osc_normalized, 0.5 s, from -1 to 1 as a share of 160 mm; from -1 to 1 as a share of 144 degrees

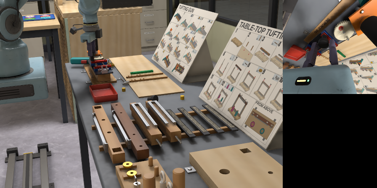R 393 223 860, 1 2 -100, 48 88 2, 32. Base. Camera 177 -1373 1218, 24 91 -33, 96 -27 -4

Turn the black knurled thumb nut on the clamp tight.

[-0.102, -0.014, 0.000, -0.004, -0.005, 0.448, 0.11, 0.000, 0.000, 0.000]
